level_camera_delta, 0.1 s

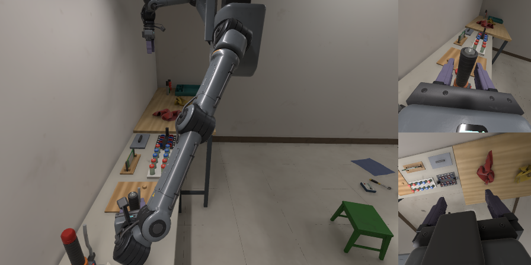R -311 136 1442, 0 100 0, -3 0 100, 94. L -204 538 510, -28 26 93, 96 0 29, 49. Base. Camera 1487, 1 45 89, 100 -3 0

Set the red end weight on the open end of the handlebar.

L500497500 B500500500
